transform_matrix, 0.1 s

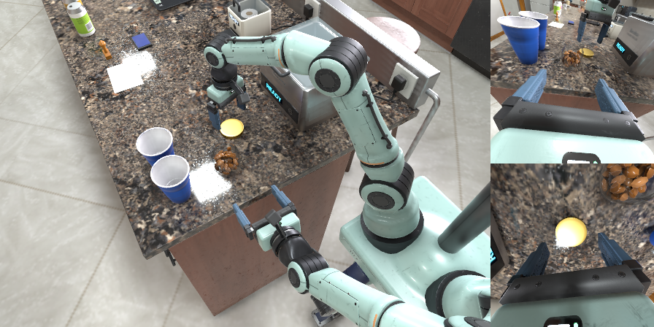R 151 -594 71, 1 0 -100, 96 29 1, 94. L 231 -297 84, -3 -97 -26, -100 3 0, 94. Camera 410 53 811, -24 -52 -82, -87 49 -6
right matrix: -0.294 0.956 0.008 0.151 0.956 0.294 -0.001 -0.594 -0.003 0.007 -1.000 0.071; gripper: 0.094
left matrix: -0.011 -0.999 -0.033 0.231 -0.258 0.035 -0.965 -0.297 0.966 -0.002 -0.259 0.084; gripper: 0.094

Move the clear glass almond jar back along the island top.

right matrix: 0.113 0.988 0.105 0.158 0.994 -0.110 -0.028 -0.578 -0.016 0.107 -0.994 0.115
left matrix: -0.011 -0.999 -0.033 0.231 -0.259 0.035 -0.965 -0.297 0.966 -0.002 -0.259 0.084
